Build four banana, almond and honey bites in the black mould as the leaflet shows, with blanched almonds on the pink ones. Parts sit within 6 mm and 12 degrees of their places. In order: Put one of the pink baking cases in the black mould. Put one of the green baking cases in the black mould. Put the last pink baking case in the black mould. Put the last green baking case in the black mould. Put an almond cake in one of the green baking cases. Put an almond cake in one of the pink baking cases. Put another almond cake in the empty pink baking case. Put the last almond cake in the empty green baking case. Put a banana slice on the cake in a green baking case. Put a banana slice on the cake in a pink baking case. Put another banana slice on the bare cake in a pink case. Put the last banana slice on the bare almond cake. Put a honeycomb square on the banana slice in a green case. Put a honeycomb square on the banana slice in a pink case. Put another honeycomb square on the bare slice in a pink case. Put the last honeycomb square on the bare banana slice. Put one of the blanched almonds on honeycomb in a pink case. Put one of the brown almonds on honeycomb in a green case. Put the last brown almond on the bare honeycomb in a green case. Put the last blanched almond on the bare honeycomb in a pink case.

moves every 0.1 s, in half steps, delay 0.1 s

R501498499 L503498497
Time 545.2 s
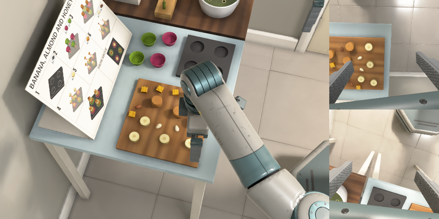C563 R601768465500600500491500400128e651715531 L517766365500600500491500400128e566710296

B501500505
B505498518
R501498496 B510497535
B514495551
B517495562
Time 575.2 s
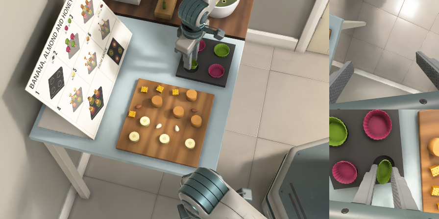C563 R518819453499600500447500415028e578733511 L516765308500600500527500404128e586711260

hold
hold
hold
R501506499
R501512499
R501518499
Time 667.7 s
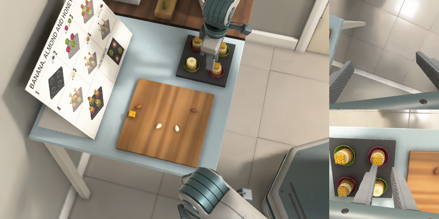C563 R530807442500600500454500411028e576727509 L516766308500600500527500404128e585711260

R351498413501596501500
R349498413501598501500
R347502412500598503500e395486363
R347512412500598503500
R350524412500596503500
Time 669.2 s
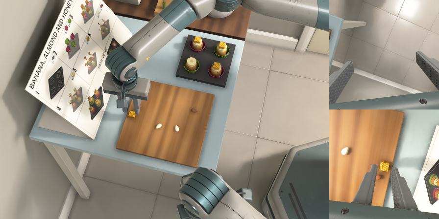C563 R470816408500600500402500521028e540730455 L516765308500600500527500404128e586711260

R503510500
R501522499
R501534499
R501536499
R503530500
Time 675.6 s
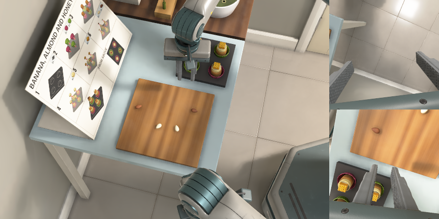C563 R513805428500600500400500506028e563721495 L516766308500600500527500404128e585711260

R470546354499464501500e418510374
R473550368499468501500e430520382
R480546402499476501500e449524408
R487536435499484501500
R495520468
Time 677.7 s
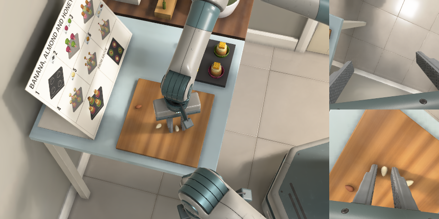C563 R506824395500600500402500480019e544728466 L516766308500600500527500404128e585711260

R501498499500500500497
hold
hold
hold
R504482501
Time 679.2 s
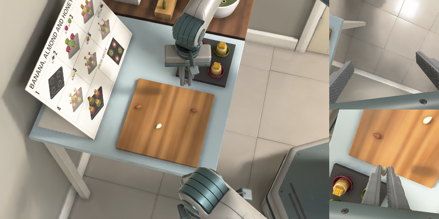C563 R514806430499600500400499501012e565723498 L516765308500600500527500404128e585711260

R544504667501528499500
R541506659501528499500
R537508645501526499500
R529506609503520500500
R519504570
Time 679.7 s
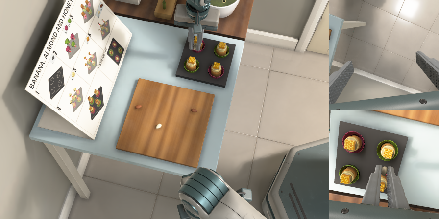C563 R522807464500600499402500521012e588731518 L516765308500600500527500404128e585711260

R511500535503506500500
hold
hold
R503498500
hold
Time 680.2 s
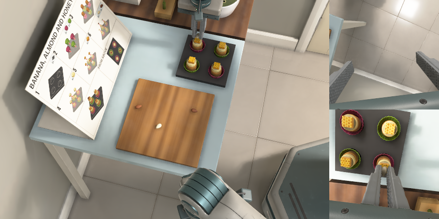C563 R524808473500600500404500527012e594734522 L516766308500600500527500404128e585711260

hold
R503506497500498500500
R503512497
R501518499
R501516499
R503512500
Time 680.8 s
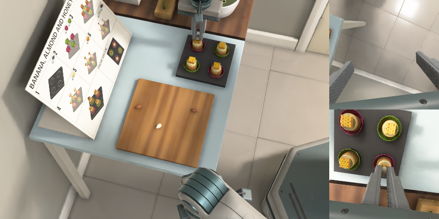C563 R524810473500600500403500526012e594735521 L516766308500600500527500404128e585711260

R503506500
hold
R501500499500500500515
R501498499
hold
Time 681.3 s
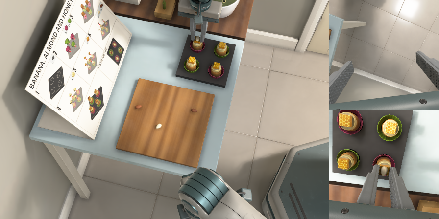C563 R524812473500600500403500526027e594735521 L516766308500600500527500404128e585711260

hold
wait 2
R503484497
R503472497
R501460490499506501500
R502458477500516500500
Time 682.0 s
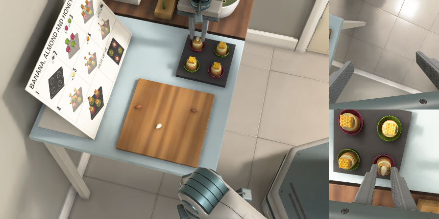C563 R524810473500600500403500526027e594735521 L516766308500600500527500404128e585711260

R500464445500540500500e467472480
R497472410500564500500
R492482380500586500500
R491490363500600500500
R492498353500608500500e403458425
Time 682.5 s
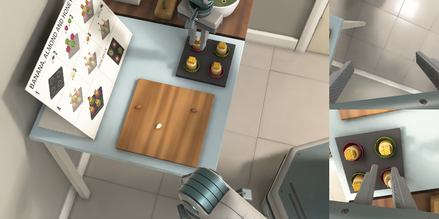C563 R523804458500600500419500559027e587730517 L516766308500600500527500404128e585711260

R492506350500612500500e400458414
R494520346500614500500e398462404
R492536347500614500500e396472392
R492546353500608500500
R494552366499600501500
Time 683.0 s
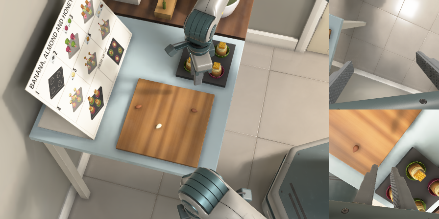C563 R521808428500600501485499599027e567722500 L516766308500600500527500404128e585711260

R497546398499576501500
R498538432499552501500
R500522465
R501510484499512501500
hold
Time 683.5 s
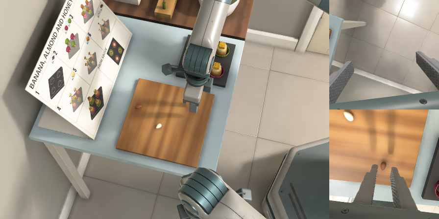C563 R520816411501600501528499596027e555722484 L516766308500600500527500404128e585711260

hold
hold
R500510500
R500522500
R500532500500502500500
R501534499
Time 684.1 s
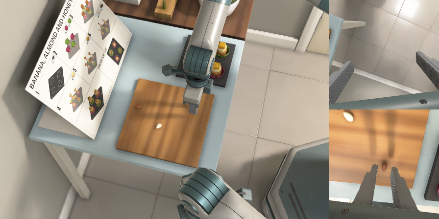C563 R520818411500600500529499596027e554723484 L516766308500600500527500404128e585711260

R503528500
R503520500
R503508500
hold
hold
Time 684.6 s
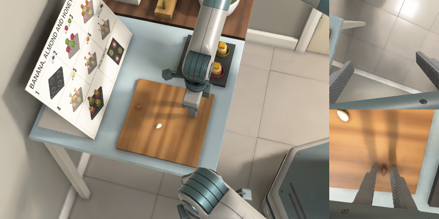C563 R520824411500600500530500596027e553726483 L516766308500600500527500404128e585711260

hold
R501498499500500500483
hold
hold
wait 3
R504482501499498501500e501488499
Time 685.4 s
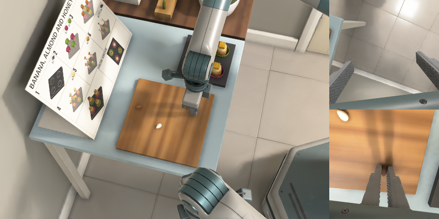C563 R520824411500600500530500596012e553726483 L516766308500600500527500404128e585711260

R507464507499494501500
R517442529500474500500
R527430559500452500500
R543426595500422500500
R558430623500400500500
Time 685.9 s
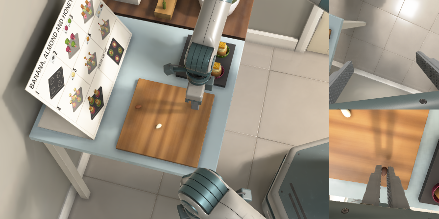C563 R521817415500600500518500598012e557722488 L516766308500600500527500404128e585711260

R565446641500386500500e616516622
R568462646500380500500e624530616
R568482646501380499500
R568496644501380499500
R564504637501386499500
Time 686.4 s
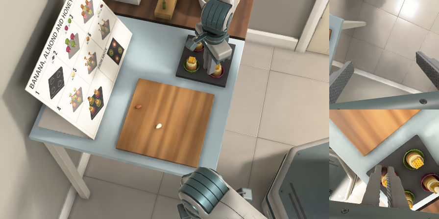C563 R533806442499600499446500584012e581726512 L516765308500600500527500404128e585711260

R559508627501394499500
R547508599503418500500
R533506567503444500500
R517502535503470500500
hold
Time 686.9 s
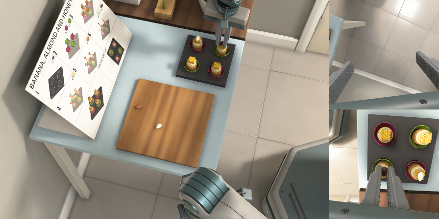C563 R544808466499600499405500532012e604739526 L516765308500600500527500404128e585711260

hold
R503498500
hold
hold
R503506500
R501512499500502500500
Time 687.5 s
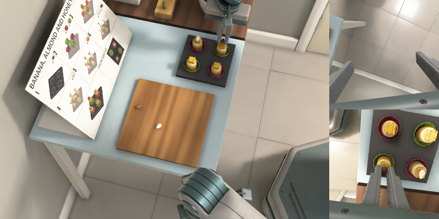C563 R544808467500600500404500526012e606740527 L516766308500600500527500404128e585711260

R501518499
R501516499
R503512500
R503508500
hold
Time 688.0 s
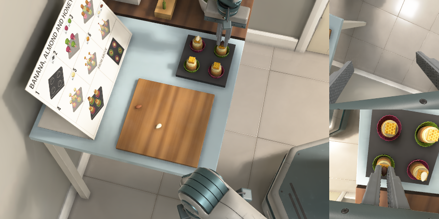C563 R544811467500600500404500527012e606740527 L516766308500600500527500404128e585711260

R501500499500500500515
hold
hold
hold
hold
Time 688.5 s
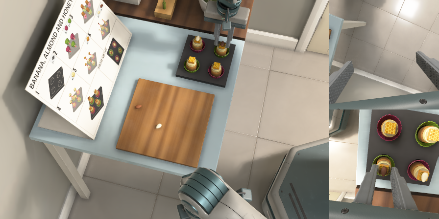C563 R544812467500600500404500527027e605740527 L516766308500600500527500404128e585711260

hold
R504482498
R503466497
R494450492500502500500
R481446482500508500500
R449454461500518500500
R417466439500530500500e399436450
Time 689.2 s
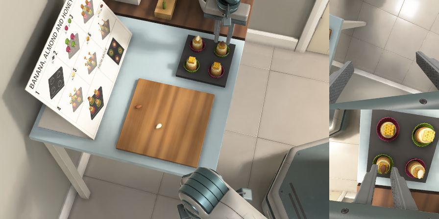C563 R543806467500600500404500528027e604739526 L516765308500600500527500404128e585711260

R388480415500540500500e369424426
R371488404501546501500e357424407
R364494397501550501500e356434393
R361498394501550501500e360448380
R359506393500550503500e367460370
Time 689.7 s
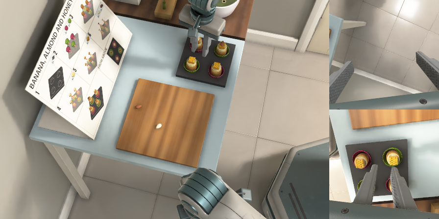C563 R522802451501600500415501552027e580725512 L516766308500600500527500404128e585711260

R358516391500550503500e375478364
R358532391500552503500e382492354
R358546391500552503500
R365556398500548503500
R378558408499544504500
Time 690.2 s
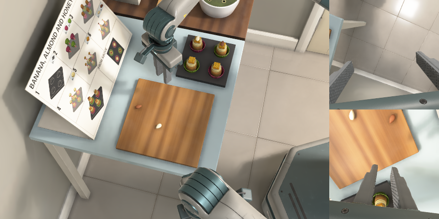C563 R493806429502600500439501579027e555720484 L516766308500600500527500404128e585711260

R409550431499532504500
R441540455500522506500
R471522478
hold
R500502497
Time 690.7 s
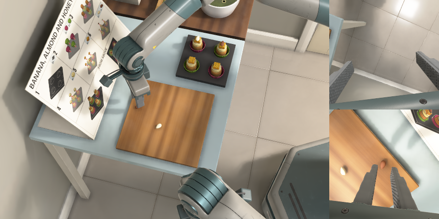C563 R475816416501600500458500591027e543727463 L516766308500600500527500404128e586711260

hold
R503500500500500500500
hold
hold
hold
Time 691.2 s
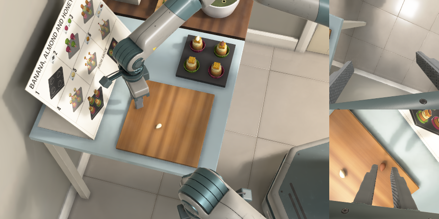C563 R474817416500600500458500591027e543727463 L516766308500600500527500404128e586711260

R504502498500504500500
R504508496500508500500
R505518494500512500500
R505524494500512500500
R506526497500510500500
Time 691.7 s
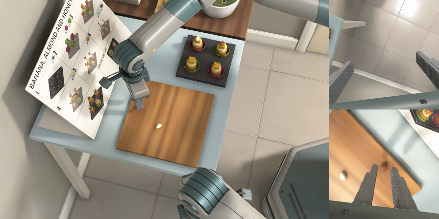C563 R475819415500600500462500593027e543728463 L516766308500600500527500404128e586711260

R504524498
R503518500
R503512500
R503506500
R501502499
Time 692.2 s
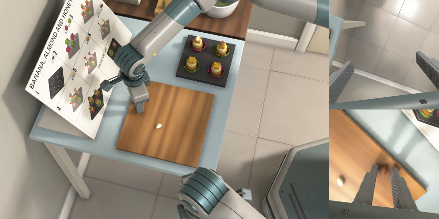C563 R475823415500600500465500594027e542731462 L516766308500600500527500404128e585711260

hold
R501498499501502501483
hold
hold
R503498500500500500500
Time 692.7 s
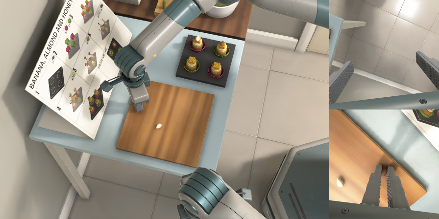C563 R475824415500600500466500594012e542731462 L516766308500600500527500404128e586711260

R504498498500500500497
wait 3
R504480501500498500500
R509462505500496500500
R526442519500484500500
R549430538500472500500e530456558
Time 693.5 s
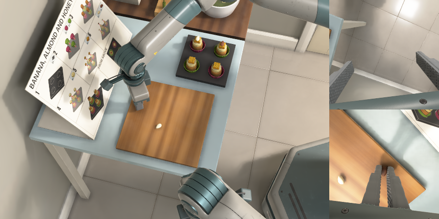C563 R476821415500600500465500594012e543730463 L516766308500600500527500404128e586711260

R576426563500454500500
R599430582500442500500
R612446594499432499500
R618464599499428499500
R622482601500426497500
